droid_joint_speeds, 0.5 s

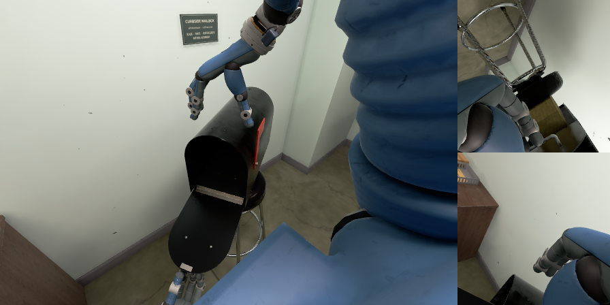R joints 159 -18 -45 123 -105 64 69, 519 -388 1236, 0 0 -100, 87 49 0, 154, tips 26 -18 196, 37 161 200, 7 168 199, -22 168 194. L joints 27 23 74 79 -120 58 152, 390 -113 783, 32 -54 78, -38 68 63, 18, tips 27 -52 198, 37 -97 200, 7 -97 199, -22 -98 194. Torso joints 323. Camera 84 -57 1502, 61 -52 -60, -64 -77 0

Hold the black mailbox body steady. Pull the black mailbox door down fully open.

[0.07, -0.01, -0.08, -0.04, -0.13, 0.09, 0.09, 0.00, 0.000, 0.000, 0.000, 0.000, 0.000, 0.000, 0.000, 0.000, 0.000, 0.000, 0.000, 0.000, -0.02, 0.28, -0.03, 0.31, 0.06, -0.13, -0.14, 0.88, 0.000, 0.000, 0.000, 0.000, 0.000, 0.000, 0.000, 0.000, 0.000, 0.000, 0.000, 0.000, 0.001]
